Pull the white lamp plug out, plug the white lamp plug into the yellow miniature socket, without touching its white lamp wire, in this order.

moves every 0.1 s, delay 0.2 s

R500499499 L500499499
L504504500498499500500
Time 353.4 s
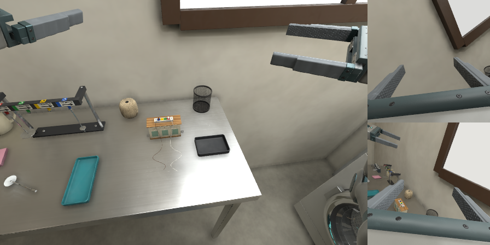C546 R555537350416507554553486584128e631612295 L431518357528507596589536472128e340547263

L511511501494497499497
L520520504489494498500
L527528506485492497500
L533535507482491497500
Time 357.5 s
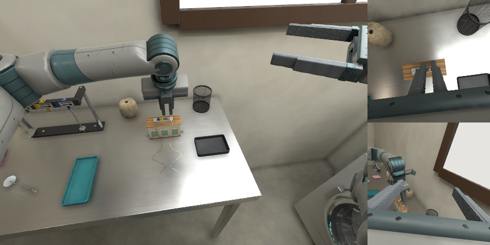C546 R555537350416507554553487584128e630612295 L485607365495595532599500514014e405551326

hold
hold
hold
hold
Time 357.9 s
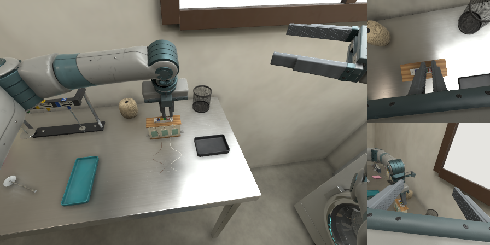C546 R555537350416507554553487584128e630612295 L485609365495595532599500514014e405552326

L500499498500500500486
hold
hold
hold
hold
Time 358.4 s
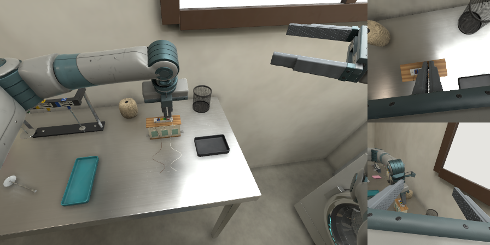C546 R555537350416507554553487584128e630612295 L485609365495595532599501514004e405552326

hold
L500498498
L500496498
L500495499
L500493499
L500492499
L499492498
L496494498
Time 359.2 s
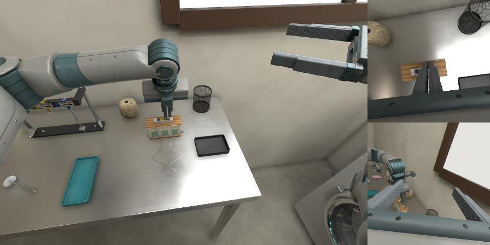C546 R555537350416507554553487584128e630612295 L485608365495595532599501514004e405551326

L492496499
L488498498
L485499497
L486500497
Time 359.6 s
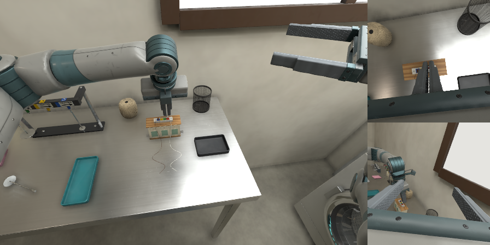C546 R555537350416507554553487584128e630612295 L483606365495595532599500514004e403550326

L489500497
L493501498
L497502499
hold
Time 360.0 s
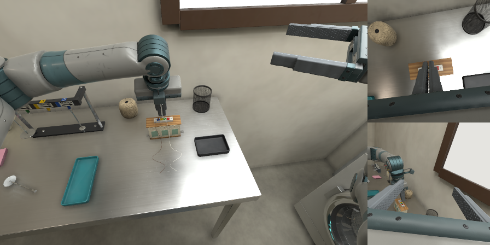C546 R555537350416507554553487584128e630612295 L479607365495595532599500514004e400550324

hold
hold
L499500498
hold
L499501498
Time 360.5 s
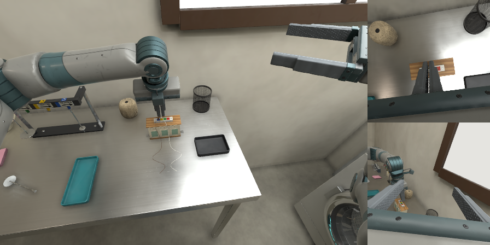C546 R555537350416507554553487584128e630612295 L479607365495595532599500514004e400551324

L499502499
L499502499
L499502499
L499502499
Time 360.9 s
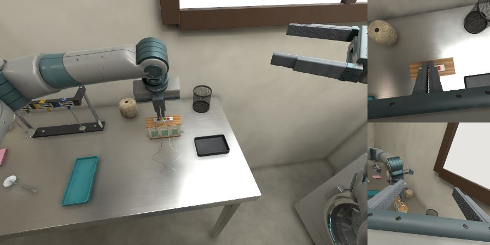C546 R555537350416507554553487584128e630612295 L479608365495595532599500514004e399551324

hold
hold
hold
L499500499500500500510
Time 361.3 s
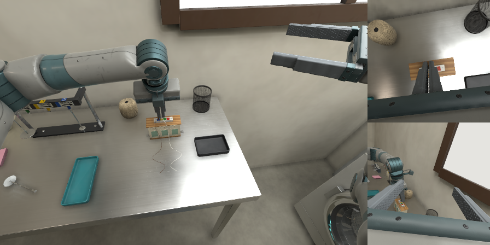C546 R555537350416507554553487584128e630612295 L479609365495595532599500514004e399552324

L499500499500500500506
hold
hold
hold
L499496499
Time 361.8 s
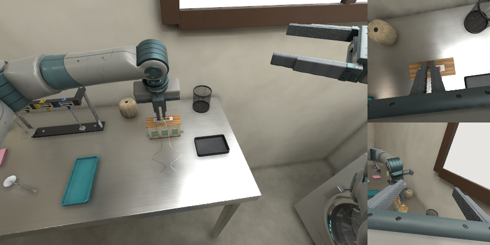C546 R555537350416507554553487584128e630612295 L479609365495595532599500514009e399552324

L500493499
L503493500
L507496500
L506499500
L503501500
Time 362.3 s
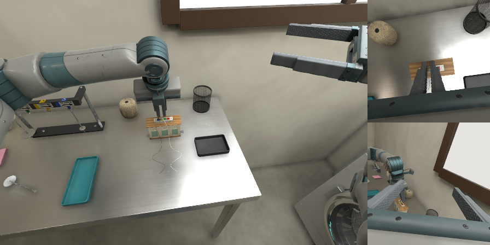C546 R555537350416507554553487584128e630612295 L480607365495595532599500514009e401551325

L499502500
L499503499
L499503499
L499503498
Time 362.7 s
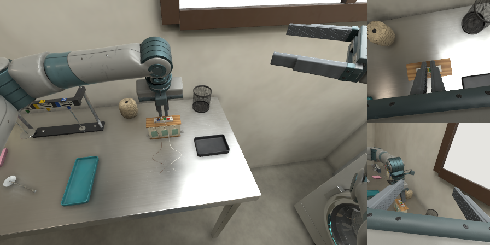C546 R555537350416507554553487584128e630612295 L481608365495595532599500514009e402551325

L499504498
hold
L499502499
hold
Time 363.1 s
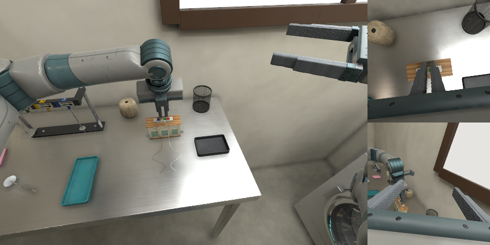C546 R555537350416507554553487584128e630612295 L481609365495595532599500514009e401552325

hold
L499497499
L499491498500500500509
L499483498
L498476497501500499536
L497471495
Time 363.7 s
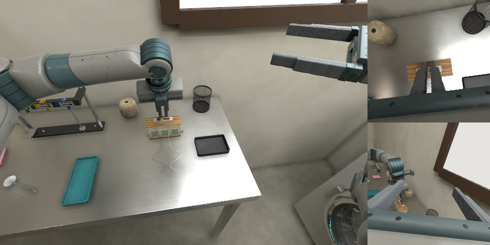C546 R555537350416507554553487584128e630612295 L481607365495595532599501514018e402550325

L496467493500500500540
L496467492500500500535
L497470491
L497477492
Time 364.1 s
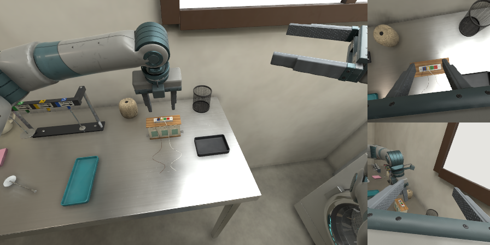C546 R555537350416507554553487584128e630612295 L480597364495594533599500514090e401544324

L498484493
L499491496
hold
hold
